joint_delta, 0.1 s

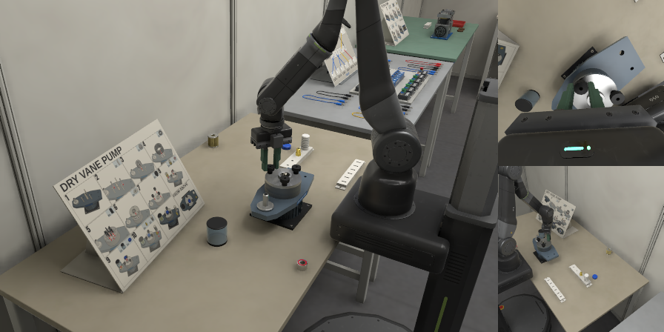R joints -19 28 115 1 38 56, 394 49 149, -1 0 -100, -60 -80 0, 27. Torso joints 525. Base. Camera -133 1116 799, 43 -76 -48, -87 -50 1

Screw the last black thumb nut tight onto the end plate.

R498500500492501601488 B500500500
